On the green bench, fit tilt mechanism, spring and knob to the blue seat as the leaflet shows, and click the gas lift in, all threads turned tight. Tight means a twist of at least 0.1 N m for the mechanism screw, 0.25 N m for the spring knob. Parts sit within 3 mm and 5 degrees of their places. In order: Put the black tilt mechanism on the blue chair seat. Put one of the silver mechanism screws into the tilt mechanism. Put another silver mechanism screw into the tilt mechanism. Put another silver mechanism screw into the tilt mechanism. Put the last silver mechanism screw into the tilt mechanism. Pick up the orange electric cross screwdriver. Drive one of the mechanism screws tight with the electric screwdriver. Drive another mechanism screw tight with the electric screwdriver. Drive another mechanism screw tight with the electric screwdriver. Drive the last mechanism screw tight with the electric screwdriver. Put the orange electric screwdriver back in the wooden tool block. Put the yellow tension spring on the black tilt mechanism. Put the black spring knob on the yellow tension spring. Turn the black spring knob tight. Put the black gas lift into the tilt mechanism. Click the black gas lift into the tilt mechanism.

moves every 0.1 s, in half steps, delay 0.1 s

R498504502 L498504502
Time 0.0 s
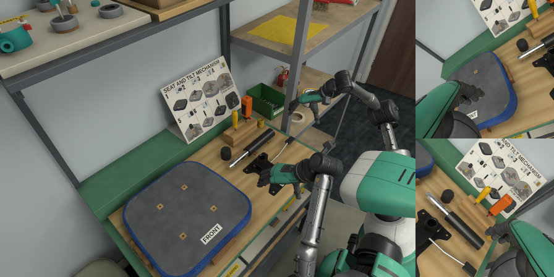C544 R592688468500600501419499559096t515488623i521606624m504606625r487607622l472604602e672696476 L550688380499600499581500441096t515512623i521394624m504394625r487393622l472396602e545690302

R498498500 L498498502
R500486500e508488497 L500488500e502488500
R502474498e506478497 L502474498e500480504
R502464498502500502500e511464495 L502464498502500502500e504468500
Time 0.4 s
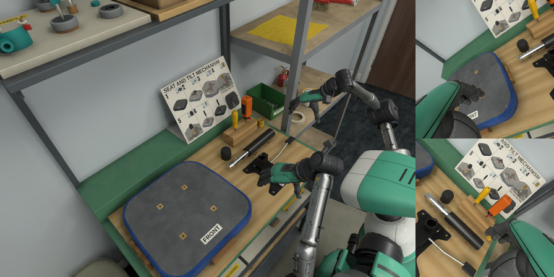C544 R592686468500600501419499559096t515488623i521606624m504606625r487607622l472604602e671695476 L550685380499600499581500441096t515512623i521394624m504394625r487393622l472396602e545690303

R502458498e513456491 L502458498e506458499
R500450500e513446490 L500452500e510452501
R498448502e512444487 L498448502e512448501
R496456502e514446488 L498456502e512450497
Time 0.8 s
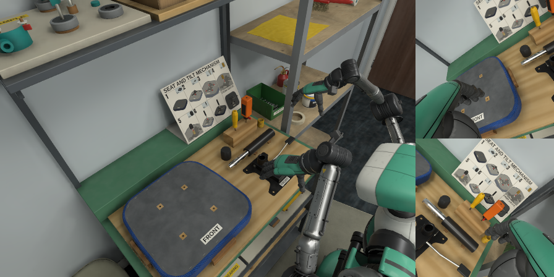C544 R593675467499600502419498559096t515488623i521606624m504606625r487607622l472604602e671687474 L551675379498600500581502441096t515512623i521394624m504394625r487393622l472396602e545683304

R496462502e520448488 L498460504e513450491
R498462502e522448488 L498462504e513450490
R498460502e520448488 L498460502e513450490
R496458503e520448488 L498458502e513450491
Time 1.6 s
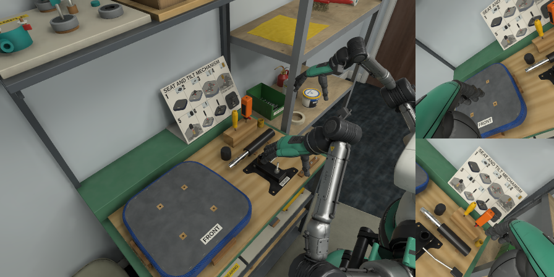C544 R593657467499600502419498559096t515488623i521606624m504606625r487607622l472604602e673667470 L551656379498600500581501441096t515512623i521394624m504394625r487393622l472396602e548665305

R496462503e521450490 L496462503e513452490
R496462503e521450490 L496462503e513454491
R496466503e519454492 L496466503e511456491
R496464503e519452492 L496464503e511456491
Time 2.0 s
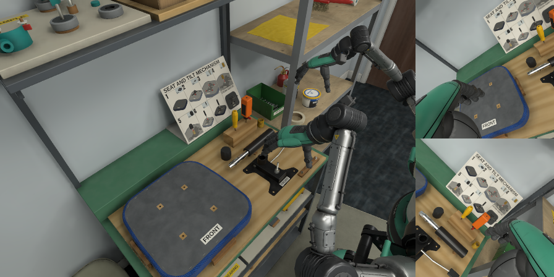C544 R593648467499600502419498559096t515488623i521606624m504606625r487607622l472604602e674657468 L551647379498600500581501441096t515512623i521394624m504394625r487393622l472396602e550657305

R496460503e519448490 L496458503e513452493
R496466503e519454492 L496464503e511458495
R496468503e517458494 L496468503e509462495
R494464503500500500500e517454492 L495464505500500498500e508460497
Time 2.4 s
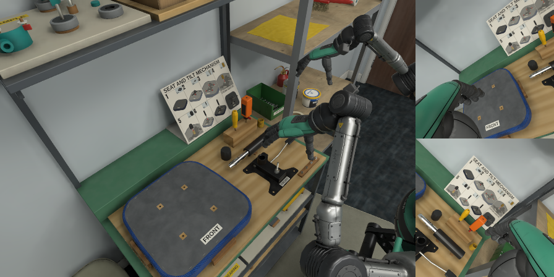C544 R593640468499600501419498559096t515488623i521606624m504606625r487607622l472604602e674649466 L551639379498600500581501441096t515512623i521394624m504394625r487393622l472396602e552649306

R494466503e517456494 L495466505e508462499
R494476503498500498500e521460496 L495474505e507466493
R493484505e522468499 L493484505e505470489
L496496503498500500500
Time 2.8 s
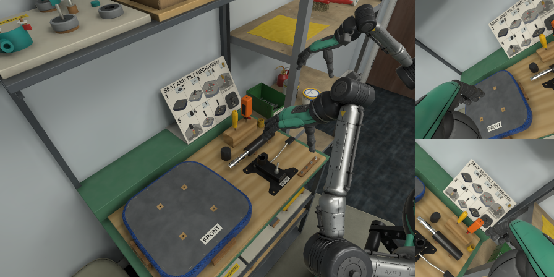C544 R592633468500600501419499559096t515488623i521606624m504606625r487607622l472604602e674641464 L550632380499600500581501441096t515512623i521394624m504394625r487393622l472396602e553643307

L496502503
hold
hold
hold
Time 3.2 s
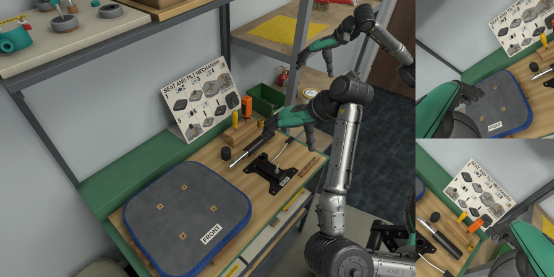C544 R592633468500600501420500559096t515488623i521606624m504606625r487607622l472604602e674639464 L550633380499600499581500441096t515512623i521394624m504394625r487393622l472396602e553642307

hold
B502503499
B506509497
B511518495
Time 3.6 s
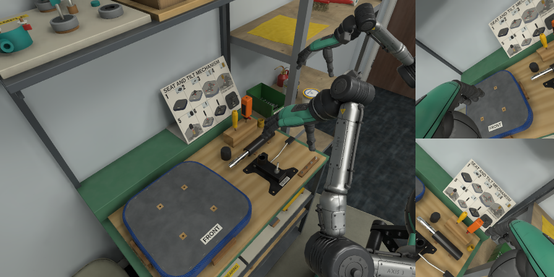C544 R592633468500600501420499559096t515488623i521606624m504606625r487607622l472604602e674639464 L550632380499600499581500441096t515512623i521394624m504394625r487393622l472396602e552642307

B516527493
B521535491
B527542488
B534547486
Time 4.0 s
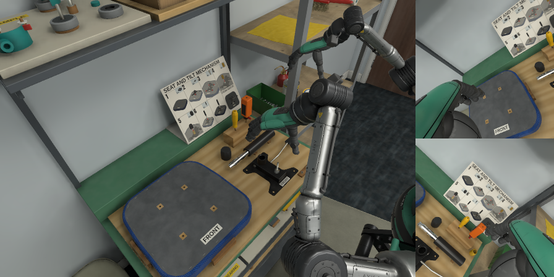C544 R580633465500600501421500561096t515488623i521606624m504606625r487607622l472604602e666639459 L537632378499600499580500439096t515512623i521394624m504394625r487393622l472396602e541642304

B537552485
B535555485
B535558484
B535559483
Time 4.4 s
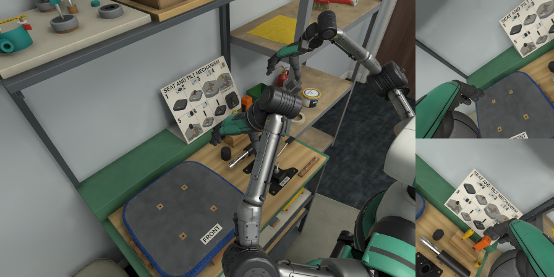C544 R560633460500600501424499565096t515488623i521606624m504606625r487607622l472604602e649639451 L513632375499600499577500436096t515512623i521394624m504394625r487393622l472396602e515641300

B536559483
B535557484
B534555485
B532551486
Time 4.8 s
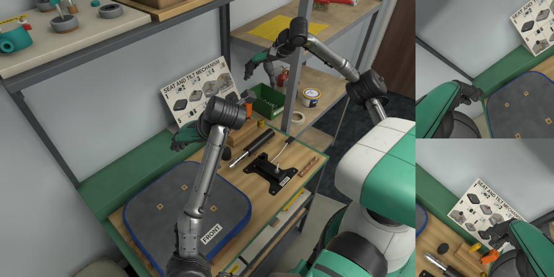C544 R538633453500600501427500568096t515488623i521606624m504606625r487607622l472604602e627639441 L487632371499600499574500432096t515512623i521394624m504394625r487393622l472396602e486641296

B529545487
B524539489
B520532491
B515524493
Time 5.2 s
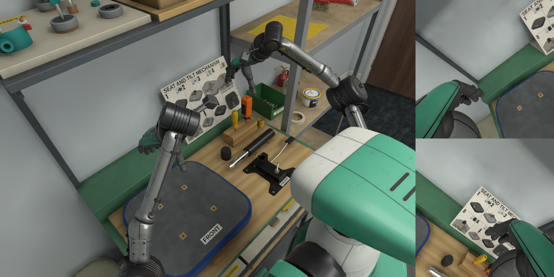C544 R522633450500600501429500571096t515488623i521606624m504606625r487607622l472604602e609639434 L467632369500600499571500430096t515512623i521394624m504394625r487393622l472396602e462641295

B510515496
hold
hold
hold
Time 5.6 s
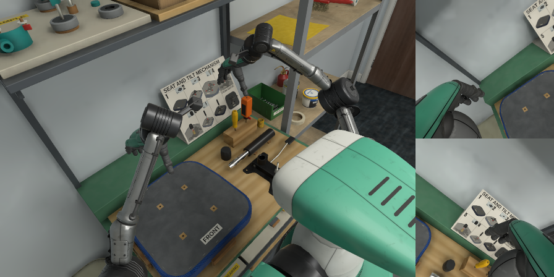C544 R517633449500600501430500572096t515488623i521606624m504606625r487607622l472604602e602639432 L461632369500600499570500429096t515512623i521394624m504394625r487393622l472396602e453641295

hold
hold
hold
hold
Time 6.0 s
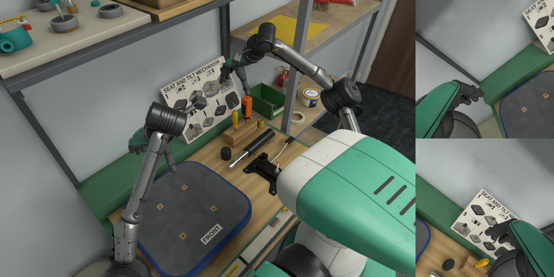C544 R518633449500600501430499572096t515488623i521606624m504606625r487607622l472604602e602639432 L463632369499600499570500429096t515512623i521394624m504394625r487393622l472396602e454641295

R500502498498498502500
R498504496496496503500
R493508491493492505500e506498499
R486510486491490509500e508496499
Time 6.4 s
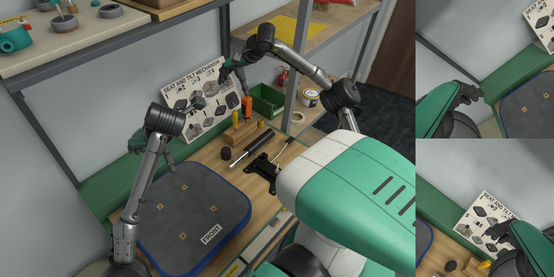C544 R517633449498600499429500570096t515488623i521606624m504606625r487607622l472604602e602639432 L463632369499600499570500429096t515512623i521394624m504394625r487393622l472396602e454641295

R480510482488486513500e508502501
R477510477484484514500e506500501
R475510473480482518500e510504501
R472506466473482523500e512504501
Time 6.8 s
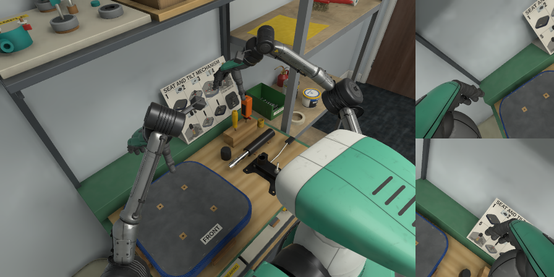C544 R512635444491599489422500562096t515488623i521606624m504606625r487607622l472604602e604640432 L462632369499600499570500429096t515512623i521394624m504394625r487393622l472396602e454641295

R467504456467482526500e514508502
R464498445458484531500e516510502
R459492435448486532500e510514503
R460480427438490533500e505520505
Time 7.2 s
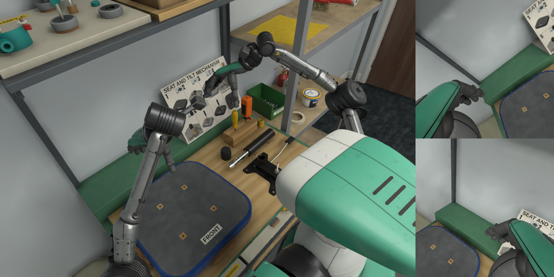C544 R505634433475589461414498552096t515488623i521606624m504606625r487607622l472604602e607642433 L462632369499600499570500429096t515512623i521394624m504394625r487393622l472396602e454641294

R463468425428492534500e503526506
R468456432418496532500e503526506
R474442447410498530500e505526505
R482432466402500527500e507526505
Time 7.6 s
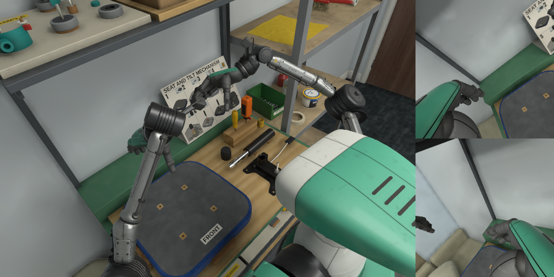C544 R496625417462549422412505546096t515488623i521606624m504606625r487607622l472604602e609647434 L462632369499600499570500429096t515512623i521394624m504394625r487393622l472396602e454641295

R487428488394504524500e507528505
R490426517389506519500e510530503
R492436549384508512500e508528503
R495448576378510508500e512528501
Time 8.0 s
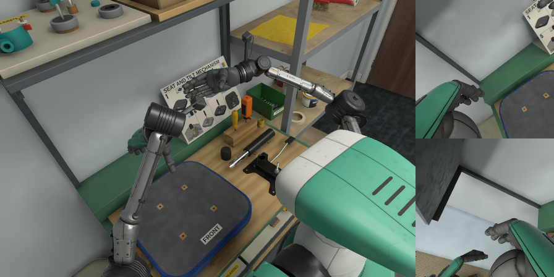C544 R494606416457476413410524537096t515488623i521606624m504606625r487607622l472604602e611654435 L462632369499600499570500429096t515512623i521394624m504394625r487393622l472396602e454642295

R494476602375514503500e512532501
R493504622371514499500e514528500
R492542634368514492500
R489580628362508488500
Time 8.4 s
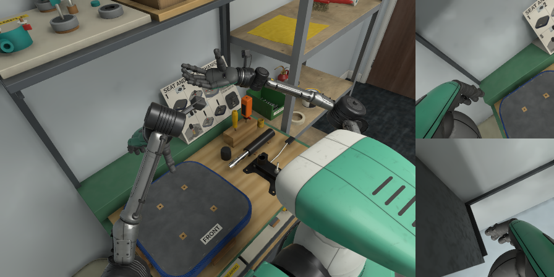C544 R492600441452418469413548511096t515488623i521606624m504606625r487607622l472604602e613660435 L462632369499600499570500429096t515512623i521394624m504394625r487393622l472396602e454641295

R485618609353500484500
R483650578345492483500
R484672550343492483500e506532497
R499668528347496486500
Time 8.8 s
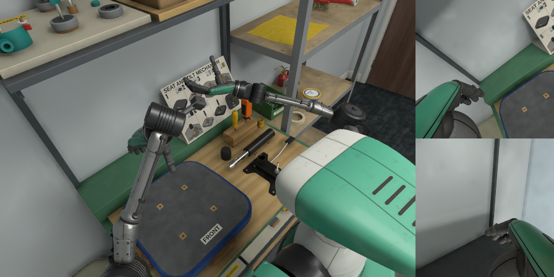C544 R488627465440440553420540456096t515488623i521606624m504606625r487607622l472604602e616667434 L462632369499600499570500429096t515512623i521394624m504394625r487393622l472396602e454641295

R531626526354504491500
R572560537367514500500
R596528540383522498500
R597556532406524481500
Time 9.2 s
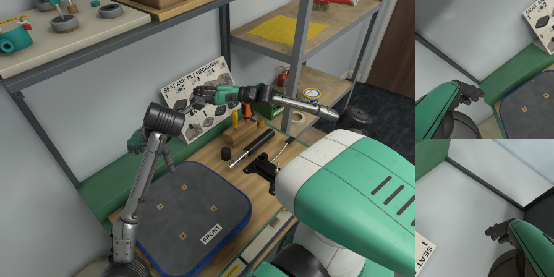C544 R497651474442516580419487443096t515488623i521606624m504606625r487607622l472604602e621671433 L462632370499600499570500429096t515512623i521394624m504394625r487393622l472396602e454641295

R590614519431516457500
R588656504447504439500e529488489
R592660487451494436500e527488489
R598636471453488442500e523488491
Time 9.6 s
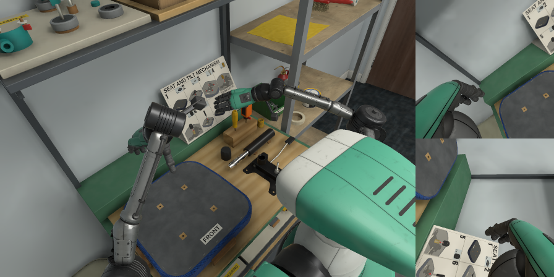C544 R517678476464568564410492458096t515488623i521606624m504606625r487607622l472604602e631667430 L462632369499600499570500429096t515512623i521394624m504394625r487393622l472396602e454641295

R600612458454484450500e519490492
R594588451457482459500e517492492
R587568450460480467500e519492490
R578552451461480473500e513494493
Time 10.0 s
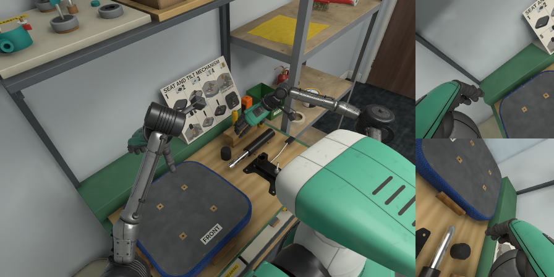C544 R538701466486593534415507447096t515488623i521606624m504606625r487607622l472604602e636666428 L462632369499600499570500429096t515512623i521394624m504394625r487393622l472396602e454641295

R568536454464482480500e513496493
R557526460470484484500e509498495
R546516467475486489500e509498495
R537510474479490491500e506496497
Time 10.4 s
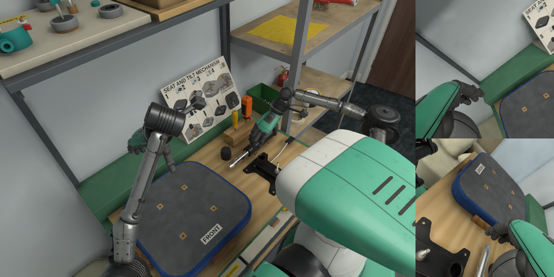C544 R552708456497599510424504435096t515488623i521606624m504606625r487607622l472604602e640665426 L462632369499600499570500429096t515512623i521394624m504394625r487393622l472396602e454641295

R526508481485492494500
R516506488490494497500
hold
hold
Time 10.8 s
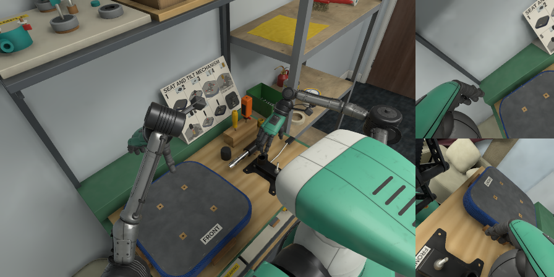C544 R557710452500600500428500431096t515488623i521606624m504606625r487607622l472604602e641664425 L462632369499600499570500429096t515512623i521394624m504394625r487393622l472396602e454641295

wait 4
R502504500
hold
hold
R498504500
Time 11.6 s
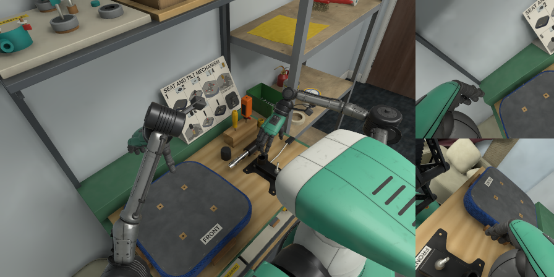C544 R558710452500600500428500431096t515488623i521606624m504606625r487607622l472604602e641665425 L462632369499600499570500429096t515512623i521394624m504394625r487393622l472396602e454641295

R496520500t500506501i500494501m500494500r500494500l500496502
R494542501t500511501i500489501m500488500r500488500l500491504
R492562503t500508501i500493501m500488500r500488500
R490572503t500506500i500495500m500495500r500495500
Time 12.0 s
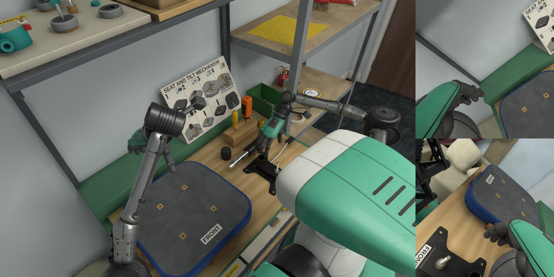C544 R556715453500600500428500431087t515496624i521597626m504598625r488598622l472598605e640665425 L462632369499600499570500429096t515512623i521394624m504394625r487393622l472396602e454641295

R492564503t500504500r500498500l500498501
R494548503t500515501i500492501m500498500r500499500
R496526502t500502500i500501500m500499500
Rt500498500i500500499m500498500
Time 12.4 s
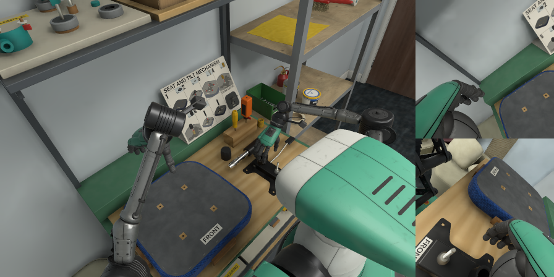C544 R555727453500600500428500431073t515505625i521592626m504594625r488594622l472595607e638668426 L462632369499600499570500429096t515512623i521394624m504394625r487393622l472396602e454641295

Ri500502499
hold
R500504498
R500518498
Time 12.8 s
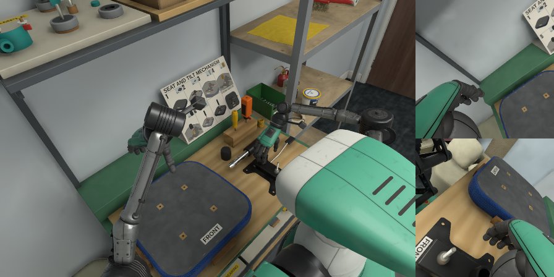C544 R555727453500600500428500431078t515501625i521594625m504593625r488594622l472595607e638668427 L462632369499600499570500429096t515512623i521394624m504394625r487393622l472396602e454641295

R500536498
R500546498
R500546498
R500546498
